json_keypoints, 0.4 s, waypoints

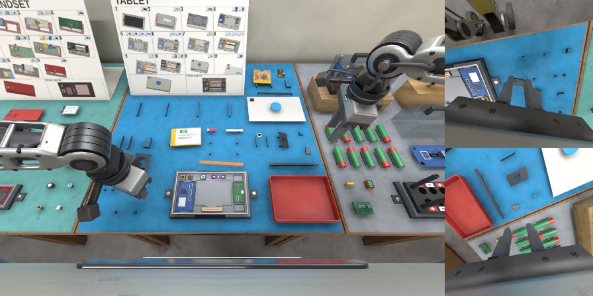R 418 -290 112, 0 0 -100, 98 -19 0, 32. L 273 209 53, 1 0 -100, 39 92 0, 23. Base. Head 0 58. Camera 108 1 519, 53 0 -85, 0 -100 0
{"right": {"points": [418.0, -289.3, 232.4, 392.5, -284.7, 112.4, 443.6, -294.5, 112.5]}, "left": {"points": [271.8, 209.4, 172.9, 280.9, 228.8, 52.9, 264.2, 189.2, 52.9]}, "base": [0.0, 0.0, 0.000], "head": [0.000, 1.013]}

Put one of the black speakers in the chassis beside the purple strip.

{"right": {"points": [418.4, -289.5, 231.8, 392.7, -285.0, 111.8, 443.9, -294.8, 111.8]}, "left": {"points": [303.2, 57.6, 180.5, 306.8, 75.8, 60.4, 300.6, 38.1, 60.6]}, "head": [0.000, 1.011]}
